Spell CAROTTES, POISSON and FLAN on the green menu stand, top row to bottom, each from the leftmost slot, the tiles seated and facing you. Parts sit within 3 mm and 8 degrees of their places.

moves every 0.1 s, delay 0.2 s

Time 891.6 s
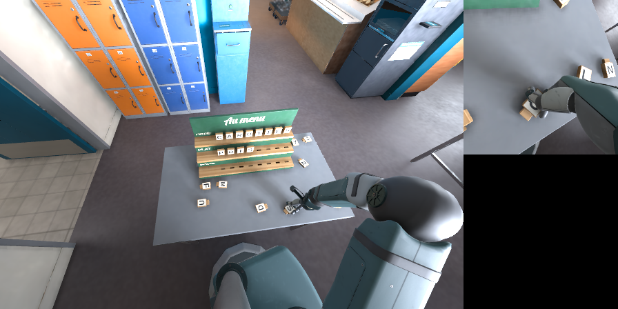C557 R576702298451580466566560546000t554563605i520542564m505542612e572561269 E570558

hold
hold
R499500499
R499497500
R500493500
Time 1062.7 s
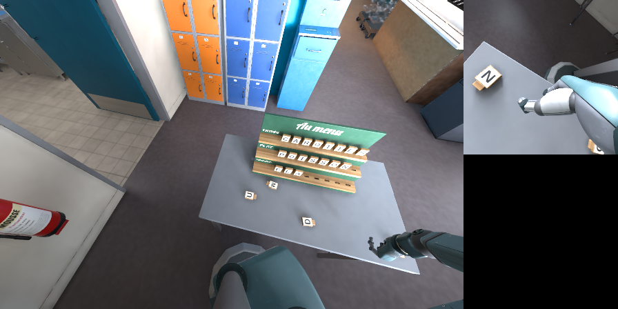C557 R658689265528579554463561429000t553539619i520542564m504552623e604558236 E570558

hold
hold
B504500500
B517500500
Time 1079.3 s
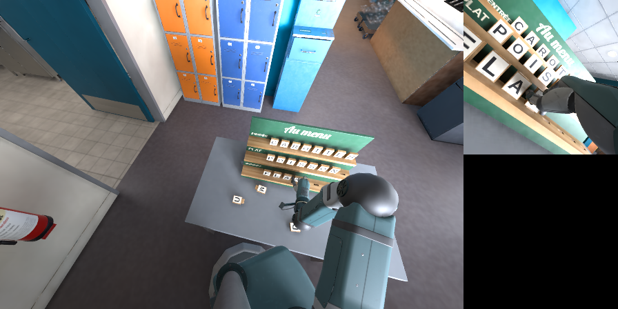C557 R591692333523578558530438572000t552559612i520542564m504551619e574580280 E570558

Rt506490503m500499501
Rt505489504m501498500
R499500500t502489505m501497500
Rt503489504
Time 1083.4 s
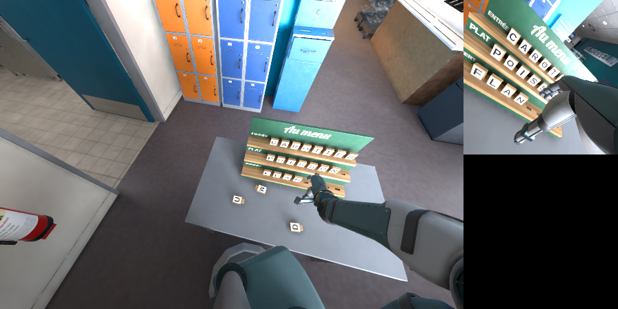C557 R586662314506599514539485591096t521490624i521602625m504603626e559535242 E570558

hold
hold
hold
hold
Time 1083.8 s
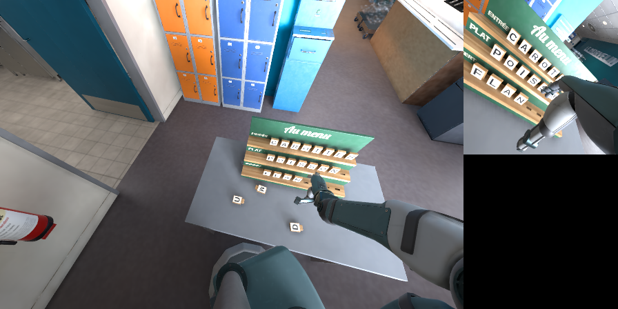C557 R586662314506599514539485591096t516488623i521606624m504606625e559535242 E570558

hold
hold
hold
hold
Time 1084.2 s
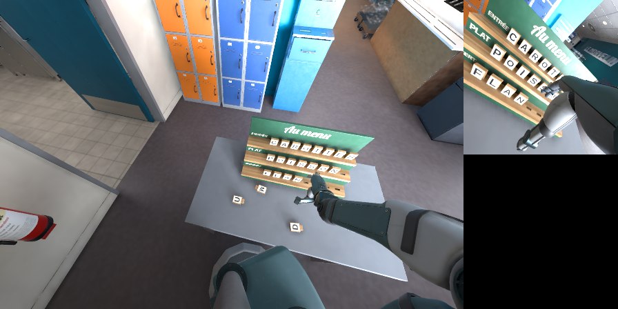C557 R586662314506599514539485591096t516488623i521606624m504606625e559535242 E570558

hold
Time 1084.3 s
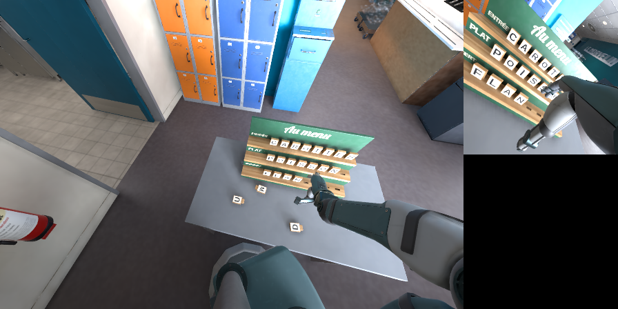C557 R586662314506599514539485591096t516488623i521606624m504606625e559535242 E570558

hold
hold
hold
hold
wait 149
done
